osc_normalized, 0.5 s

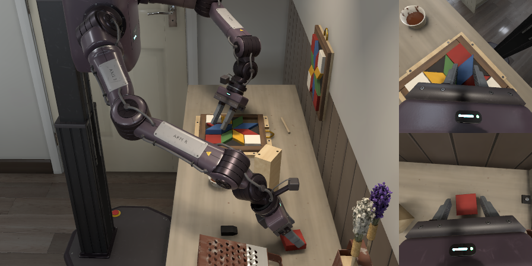R 614 -567 36, 59 12 -80, 20 -98 0, 70. L 411 -73 59, -42 -43 -80, -71 70 0, 37. Base. Camera 432 -1502 939, -5 84 -54, 100 5 -2

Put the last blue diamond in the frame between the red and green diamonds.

[-0.002, -0.007, -0.038, 0.007, -0.010, 0.000, -0.27, 0.002, 0.003, -0.091, 0.000, 0.000, 0.000, 0.51, 0.000, 0.000, 0.000]
